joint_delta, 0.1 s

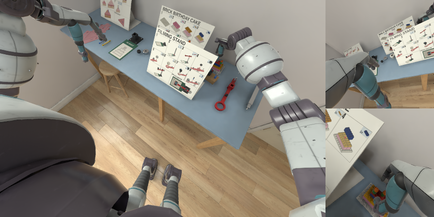R joints 77 26 -57 69 35 -58 41, 944 -146 95, 5 8 -100, 100 -2 4, 38, tips 22 18 143, 22 98 145, 9 54 93. L joints 17 57 30 136 62 -96 24, 493 449 346, 0 0 -100, -100 0 0, 119, tips 21 14 152, 30 -130 154, 6 -130 154. Torso joints 494. Base. Camera 164 19 677, 39 13 -91, 31 -95 0

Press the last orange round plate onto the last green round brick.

R501528513512525497474499t500500500i500500500m500500500 L501501499501500500501500 B500500500
